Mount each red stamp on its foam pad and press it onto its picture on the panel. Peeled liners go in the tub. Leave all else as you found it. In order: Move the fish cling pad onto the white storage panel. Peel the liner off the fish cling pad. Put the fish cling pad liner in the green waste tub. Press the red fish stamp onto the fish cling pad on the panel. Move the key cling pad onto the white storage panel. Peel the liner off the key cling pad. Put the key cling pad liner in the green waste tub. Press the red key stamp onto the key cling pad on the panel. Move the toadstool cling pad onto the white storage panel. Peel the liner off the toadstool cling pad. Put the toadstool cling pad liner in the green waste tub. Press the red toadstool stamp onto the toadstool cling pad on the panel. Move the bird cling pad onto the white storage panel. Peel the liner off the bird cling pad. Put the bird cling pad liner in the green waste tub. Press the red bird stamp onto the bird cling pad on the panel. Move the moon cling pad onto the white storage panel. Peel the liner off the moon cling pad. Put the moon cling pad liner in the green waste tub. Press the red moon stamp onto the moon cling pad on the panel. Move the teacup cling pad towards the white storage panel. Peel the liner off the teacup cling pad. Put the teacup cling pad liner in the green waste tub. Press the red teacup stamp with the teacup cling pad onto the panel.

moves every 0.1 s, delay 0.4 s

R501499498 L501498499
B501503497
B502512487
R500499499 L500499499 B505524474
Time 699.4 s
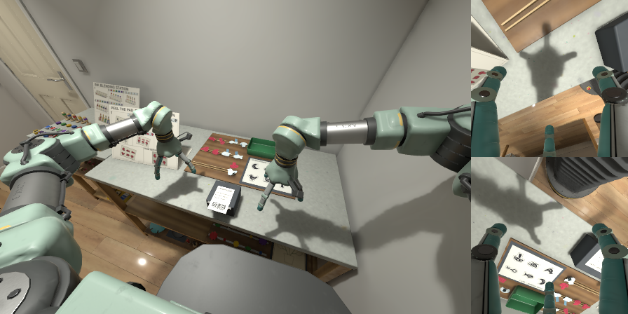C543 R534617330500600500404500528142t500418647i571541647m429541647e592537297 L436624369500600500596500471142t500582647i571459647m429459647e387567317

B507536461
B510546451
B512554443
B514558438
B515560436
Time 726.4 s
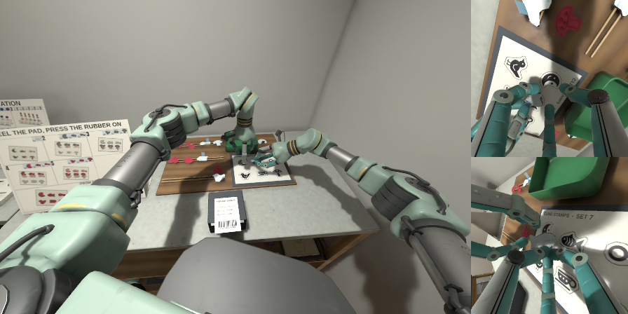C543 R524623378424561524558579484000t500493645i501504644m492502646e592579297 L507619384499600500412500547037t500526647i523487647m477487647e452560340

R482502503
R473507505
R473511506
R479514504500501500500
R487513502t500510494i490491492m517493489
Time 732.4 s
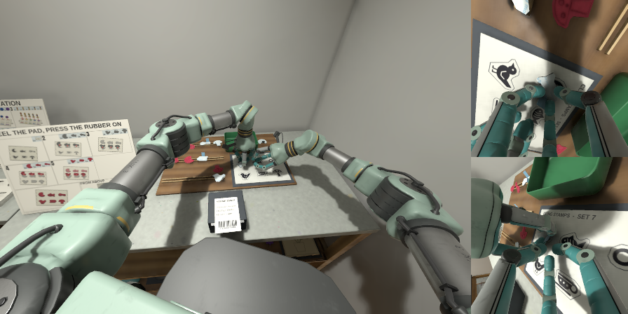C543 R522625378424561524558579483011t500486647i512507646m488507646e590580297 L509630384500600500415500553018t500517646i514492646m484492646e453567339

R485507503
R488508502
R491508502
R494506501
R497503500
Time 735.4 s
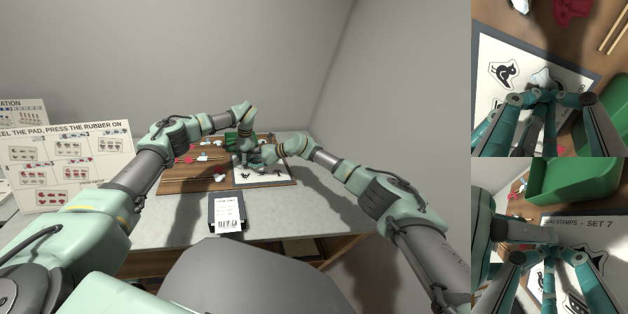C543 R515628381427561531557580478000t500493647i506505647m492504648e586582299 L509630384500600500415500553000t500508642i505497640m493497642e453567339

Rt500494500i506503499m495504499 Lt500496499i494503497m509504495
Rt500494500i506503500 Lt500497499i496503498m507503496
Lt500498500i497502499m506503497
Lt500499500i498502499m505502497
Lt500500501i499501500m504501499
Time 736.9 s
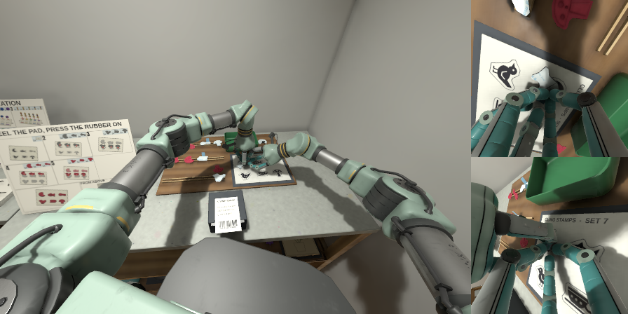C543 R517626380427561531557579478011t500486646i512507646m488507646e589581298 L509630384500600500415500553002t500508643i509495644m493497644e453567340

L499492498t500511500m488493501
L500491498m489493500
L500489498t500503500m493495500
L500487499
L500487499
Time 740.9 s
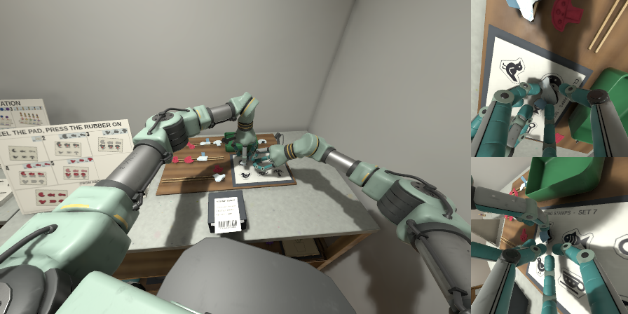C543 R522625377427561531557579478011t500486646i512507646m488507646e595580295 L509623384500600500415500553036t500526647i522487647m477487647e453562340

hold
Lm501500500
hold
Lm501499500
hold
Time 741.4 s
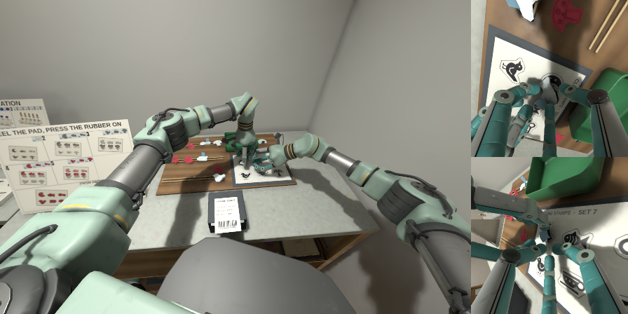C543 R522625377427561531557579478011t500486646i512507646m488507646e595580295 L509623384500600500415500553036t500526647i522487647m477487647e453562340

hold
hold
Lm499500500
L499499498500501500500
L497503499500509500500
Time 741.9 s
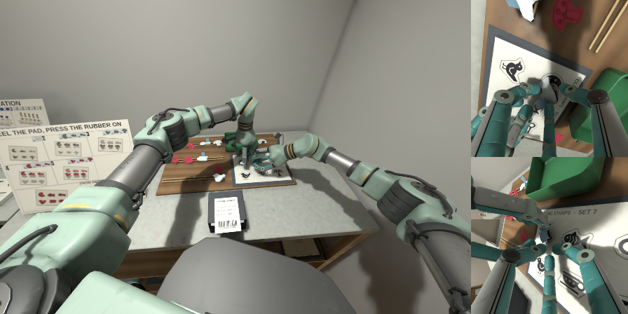C543 R522625377427561531557579478011t500486646i512507646m488507646e595580295 L509623384500600500415500553036t500526647i522487647m478487647e453562340

L494508500500517500500
L493512501500525500500
L492513502500528500500
L495512501501522500500
L496509500501513500500t500504500i504498500m496498500
L499506499t500507500i506497500m493496500
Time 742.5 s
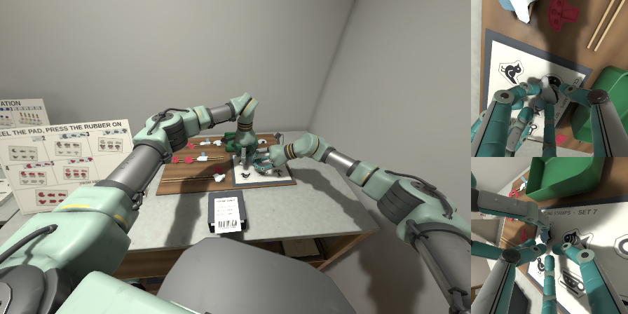C543 R522625377427561531557579478011t500486646i512507646m488507646e595580295 L508624384500600500420500559036t500526647i522487647m477487647e452563340

Li506497500m492496500
Lm492496500
Lm492496500
hold
Lm494497501
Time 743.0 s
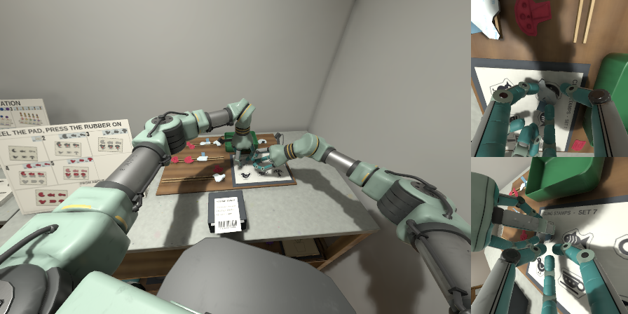C543 R522625377427561531557579478011t500486646i512507646m488507646e595580295 L506629385500600501438500579042t500529647i525486647m476486646e451564340

hold
Lm496498502
hold
Lm496498502
Lm496498502
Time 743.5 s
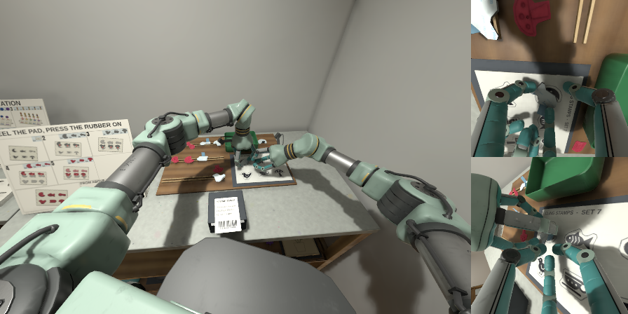C543 R522625377427561531557579478011t500486646i512507646m488507646e595580295 L506629385500600501438500579051t500533647i528484647m471483645e451565340

hold
hold
L500498498m496497502
L500496498
L500495498m496497502
L500495498
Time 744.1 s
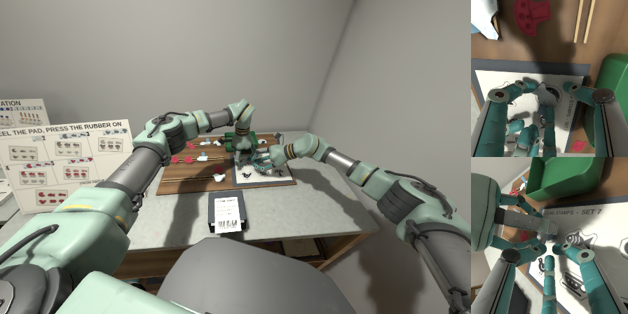C543 R522625377427561531557579478011t500486646i512507646m488507646e595580295 L506629385500600501438500579050t500533647i529484647m471484646e451565340

L500495499
Lm498498501
Lm499499501
hold
Lm501500500
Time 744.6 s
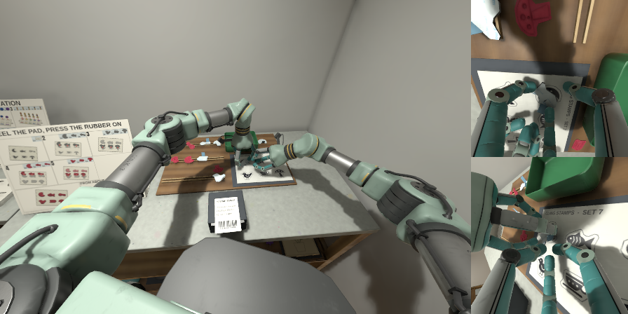C543 R522625377427561531557579478011t500486646i512507646m488507646e595580295 L506628385500600501438500579051t500533647i529484647m470483647e451564340

hold
L500498498m501501499
L500496498
L499495498m501501499
L499493498
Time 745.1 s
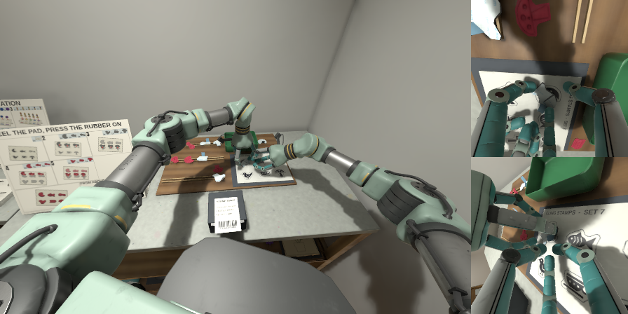C543 R522625377427561531557579478011t500486646i512507646m488507646e595580295 L506628385500600501438500579052t500533647i529484647m469482648e451564340

Lm502501499
hold
Lm502501499
hold
hold
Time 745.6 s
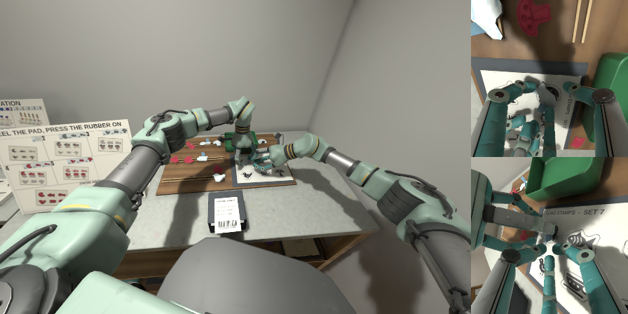C543 R522625377427561531557579478011t500486646i512507646m488507646e595580295 L506627385500600501438500579051t500533647i529484647m470483647e451563340

Lm502502499
L499497498
L498496498
L497494497
L497494497
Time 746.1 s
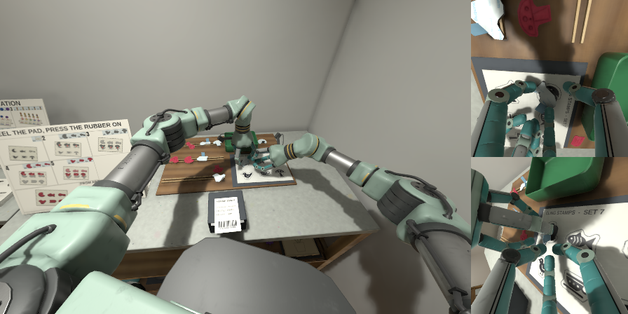C543 R522625377427561531557579478011t500486646i512507646m488507646e595580295 L506626385500600501438500579051t500533647i529484647m471483647e451563340

L498494497
hold
L499497498m502502500
hold
Lm500501500
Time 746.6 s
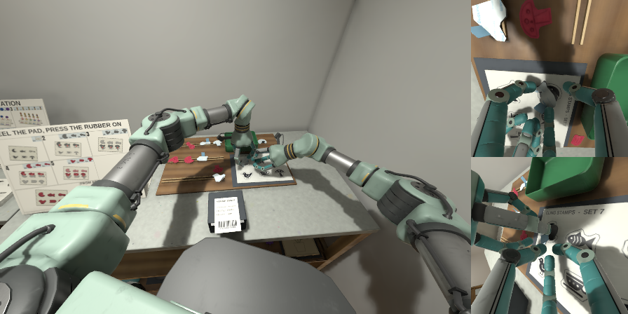C543 R522625377427561531557579478011t500486646i512507646m488507646e595580295 L505625385500600501438500579051t500533647i529484647m471483646e450562340

hold
Lm499500500
hold
Lm499499501
hold
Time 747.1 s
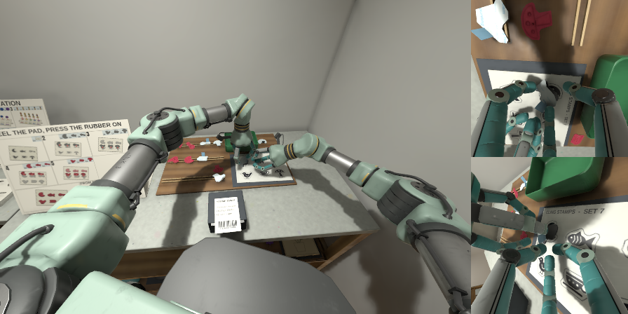C543 R522625377427561531557579478011t500486646i512507646m488507646e595580295 L505624384500600501438500579049t500533647i529484647m473485646e449562340

Lm499499501
hold
Lm500499500
hold
hold
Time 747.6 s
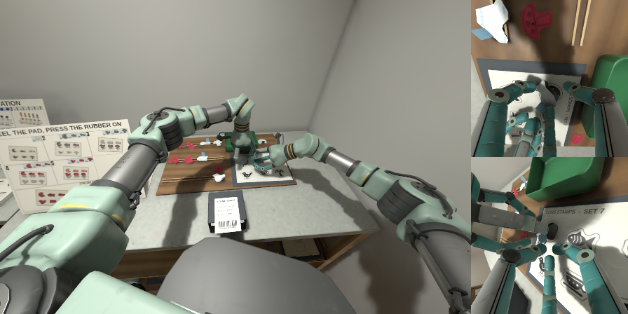C543 R522625377427561531557579478011t500486646i512507646m488507646e595580295 L505624384500600501438500579050t500533647i529484647m472484647e449562340

hold
hold
hold
hold
Lm500500499
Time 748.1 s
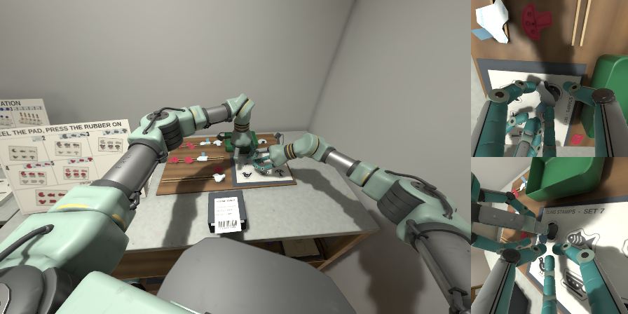C543 R522625377427561531557579478011t500486646i512507646m488507646e595580295 L505624384500600501438500579050t500533647i529484647m472483647e449562340

hold
hold
Lm499500500
hold
hold
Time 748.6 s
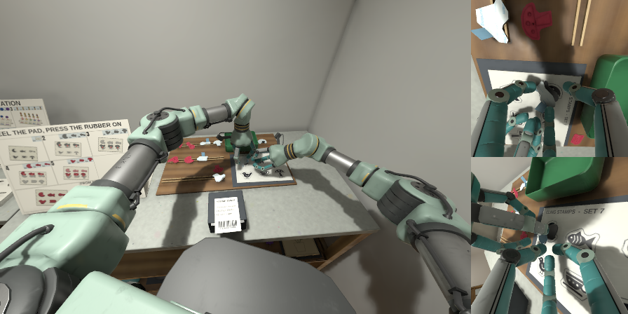C543 R522625377427561531557579478011t500486646i512507646m488507646e595580295 L505624384500600501438500579050t500533647i529484647m472483647e449562340

hold
hold
hold
hold
hold
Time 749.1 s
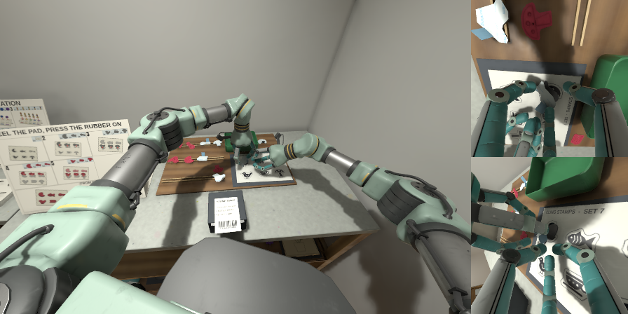C543 R522625377427561531557579478011t500486646i512507646m488507646e595580295 L505624384500600501438500579050t500533647i529484647m471484646e449562340

Lm500499501
hold
Lm501500500
hold
hold
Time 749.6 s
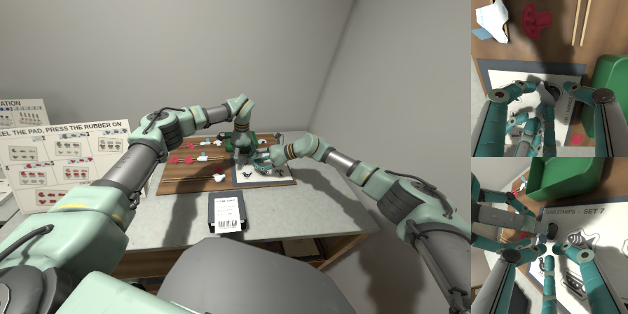C543 R522625377427561531557579478011t500486646i512507646m488507646e595580295 L505624384500600501438500579050t500533647i529484647m471484646e449562340

hold
hold
hold
hold
hold
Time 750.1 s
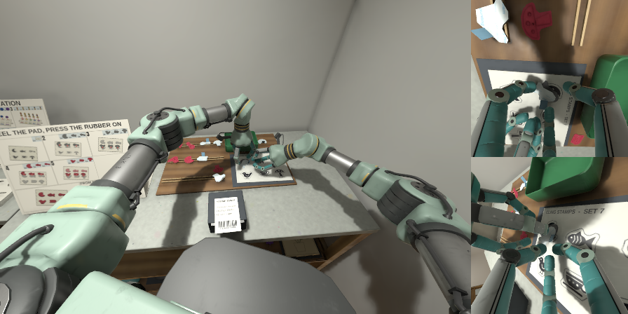C543 R522625377427561531557579478011t500486646i512507646m488507646e595580295 L505624384500600501438500579050t500533647i529484647m472483647e449562340

R500499504500495500500 L500491499500490500500
R500500509500490500500 L500485500500480500500
R497503513500487500500 L502479502500472500500
R494505513501487500500 L503480503500472500500
R491508508501491500500 L504485502500480500500
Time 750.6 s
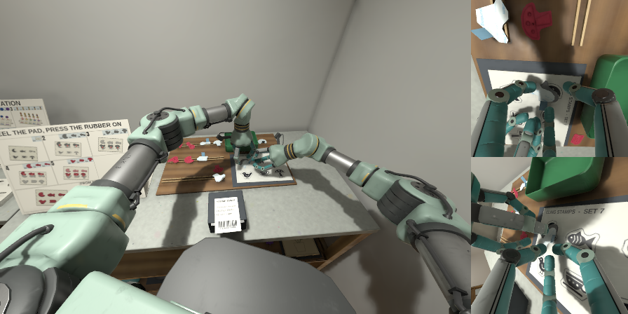C543 R522625377427561531557579478011t500486646i512507646m488507646e595580295 L505624384500600501438500579050t500533647i529484647m472483646e449562340

R490508504 L502491501
R491508500
R493506499t500504500i497498500m503498500
Rt500505500i496497500m504498500
Rm504498500
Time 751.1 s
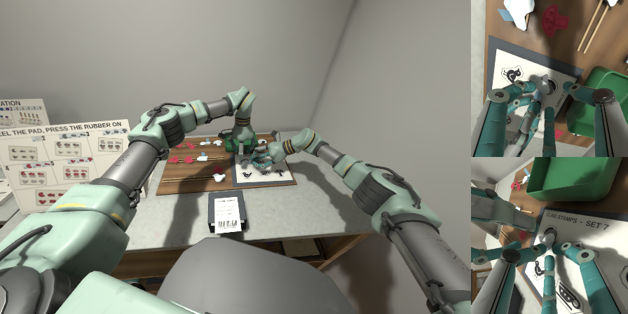C543 R520627381423561519559580487011t500486646i512507646m488507646e581580301 L506618385500600500417500556050t500533647i529484647m472483646e451559340

Rt500505500i496497500m504497500
Rt500505500i495497500m504497500
Rt500499500i497499500m500499500
Rt500508495i489494493m511493493
Rt500517489i480488483m521487483
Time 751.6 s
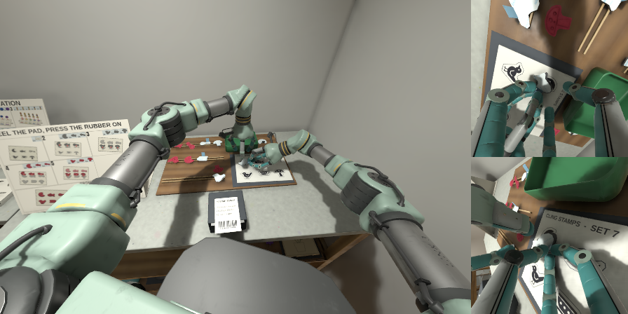C543 R518630382423560519559580488004t500490647i509505647m491505647e577581302 L506618386500600500415500553050t500533647i529484647m472483646e452558340

Rt500524484i474484476m528484476
R502494496t500522485
R505489495t500521486
R512485491m526485478
R517485488
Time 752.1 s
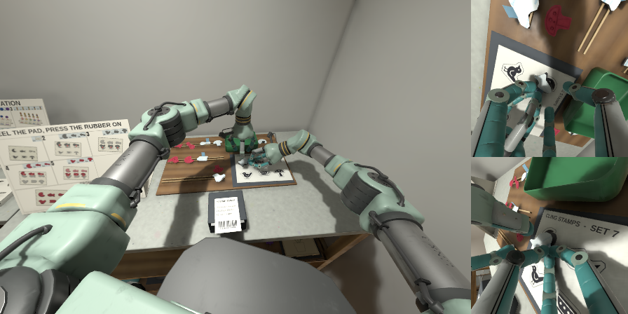C543 R518630382423561519559580488000t500492646i505503646m493503646e577581302 L506618386500600500415500553050t500533647i529484647m472483646e452558340

R520487486
R519490487
R513494491
hold
R501498497
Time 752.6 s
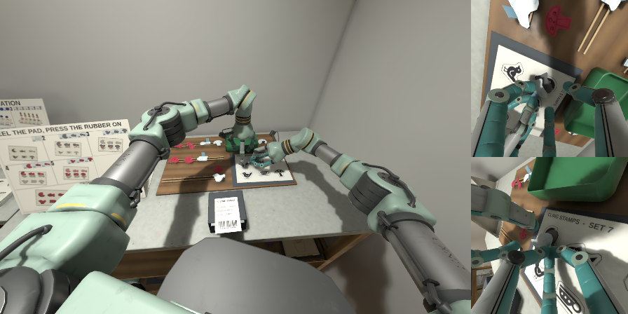C543 R521626381423561519560579488000t500493645i504503645m494503645e582580301 L506618386500600500415500553050t500533647i529484647m472483646e452558340

hold
hold
hold
hold
hold
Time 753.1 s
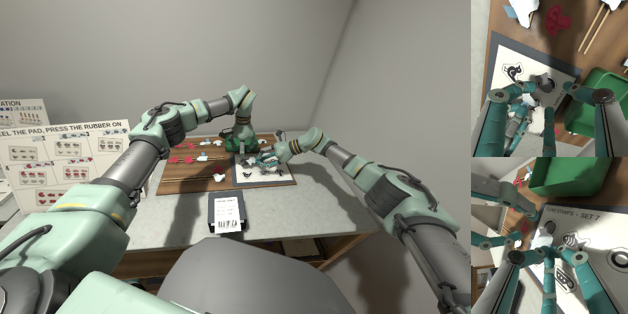C543 R526624378423561519559580488000t500493645i504503645m494503645e589579299 L506618386500600500415500553050t500533647i529484647m472483646e451558340

R500499497
hold
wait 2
R500491499500501500500 L491498501t500503500i503498500m497499500
R499483501500503500500 L481498504500501500500
R498473508500508500500 L468497509500502500500
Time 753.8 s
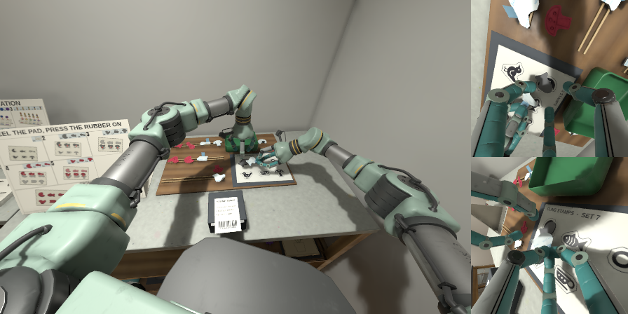C543 R526624378423561519559580488000t500493645i504503645m494503645e589579298 L506618386500600500415500553050t500533647i529484647m472483646e451558340

R496469516499516500500 L459497512500504500500
R495470528498526500500 L449496516500506500500
R493474538498535500500 L442496518500507500500
R492480545499539500500 L439496519500508500500
R491485547499540501500 L438497519500509500500
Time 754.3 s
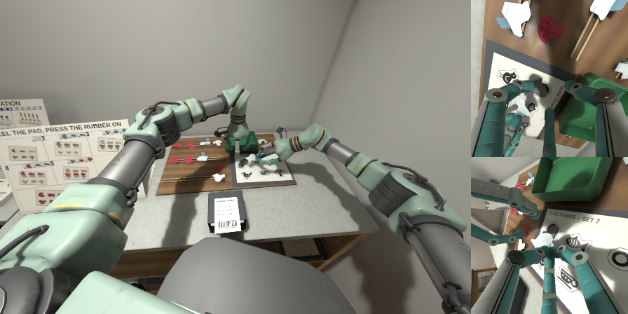C543 R525619379424561522559580485000t500493645i504503645m494503645e590577298 L500617388500600500416500554056t500536647i531482647m469482647e448558340

R491490545500537501500 L438500519500509500500
R492495542500532501500 L440503518500508500500
R493497535500524501500 L445506516500507501500
R495499528500517501500 L452508514500506501500
R498499517500510500500 L463509510
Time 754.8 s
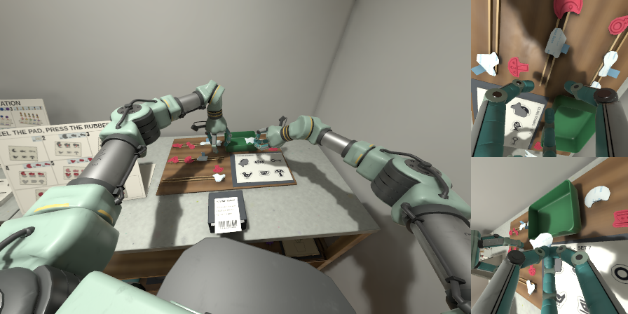C543 R524611397443562554544579457000t500493645i504503645m494503645e588569301 L476616396500600500422500563056t500536647i531482647m469482647e435556339

L472509508
R501499501 L483506503501501500500
hold
hold
R500498497500501500500
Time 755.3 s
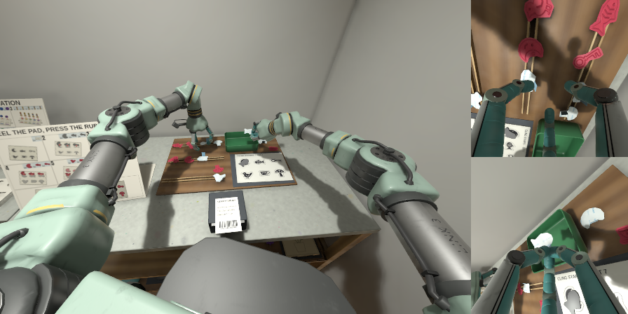C543 R522611411459562567529579446000t500493645i504503645m494503645e574565306 L456620403500600500428500570056t500536647i531482647m469482647e428557338

hold
hold
hold
hold
hold
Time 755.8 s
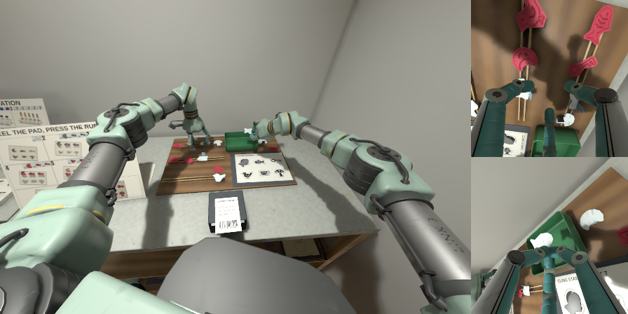C543 R522611412461562568529579445000t500493645i504503645m494503645e573565306 L452621404500600500429500570056t500536647i531482647m469482647e426558337

R501498496 L501497498
hold
hold
L501498497
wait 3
R499506497
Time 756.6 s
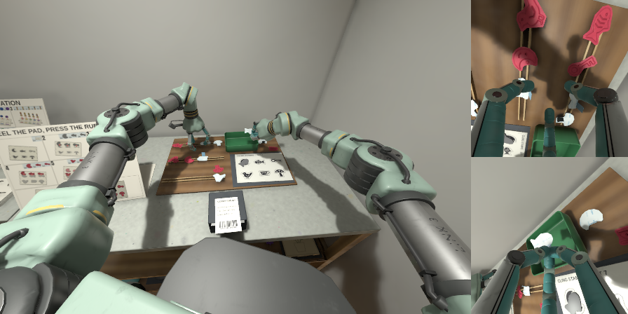C543 R522611411461562568529579445000t500493645i504503645m494503645e573564306 L453621404500600500429500570056t500536647i531482647m469482647e426558337

R497513498
R495519500
R495517502t500516491i481488485m521488485
R496512501t500506497i493496496m508496496
R498505499501499500500t500499500i501500500m499500500
Rt500498500i502501500m498501500
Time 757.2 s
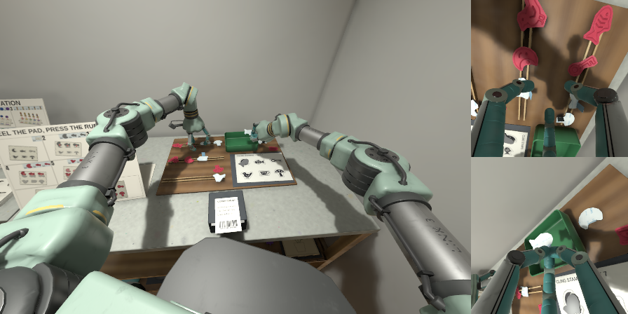C543 R521613412461562568529578445000t500493645i504503645m494503645e572566306 L453621404500600500429500570056t500536647i531482647m469482647e426558337

Rt500497499i502501499m497501499
Rt500497499i503502499m497502499
Rt500493500i507503500m495503500 L501498498
Rt500494501i507503501m495503501
Rt500496501
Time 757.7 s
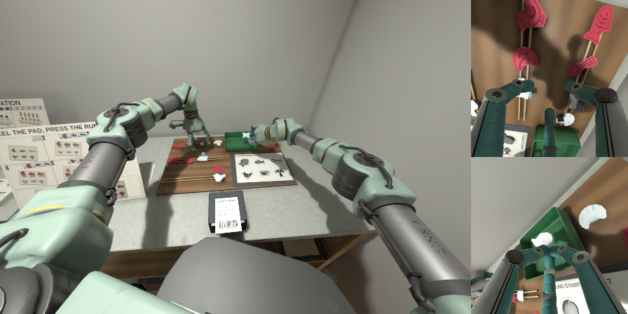C543 R520618413460562568529579446002t500490646i506505646m492505646e568570307 L453621404500600500429500570056t500536647i531482647m469482647e426558337

hold
Ri502501501
Rm499501500
hold
R501496495
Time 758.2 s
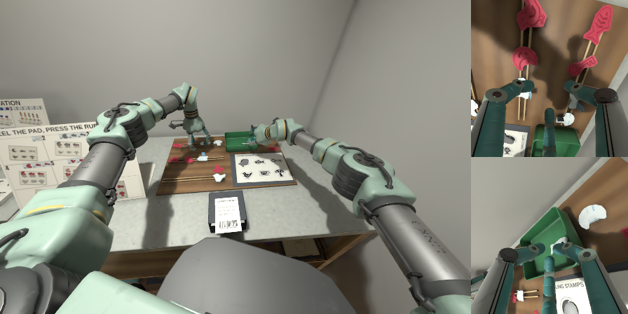C543 R520618413460561568529579446016t500483646i513508646m487508646e568570307 L453621404500600500429500570056t500536647i531482647m469482647e427558337

R504491490
R508485483t500501500i498499500m501499500
R510480473499498499500t500507497i491495495m509495496
R507477461498496498500t500502500i499499500m501499500
R499477448496492495500t500508497i491495495m509495495
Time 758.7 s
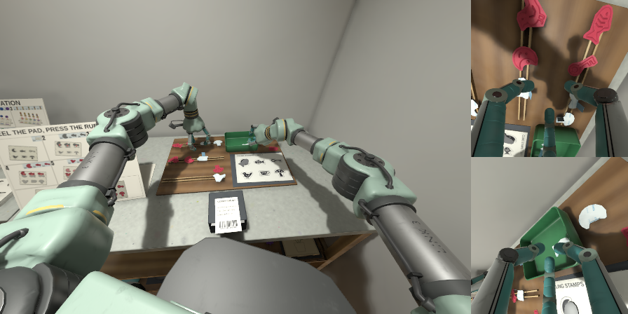C543 R520618413460561568529579446018t500483647i515508647m486509646e568570307 L453621404500600500429500570056t500536647i531482647m469482647e427558337

R492478438495489493500t500498501i503502502m497501502
R485480432494486492500t500502499i497498499m503498499
R483481429493484491500t500497502i504502503m496502503
R482481428492482489500t500502499i498499499m502499499e515464490
R482481428491481488500t500498502i503502502m497502502e508461491
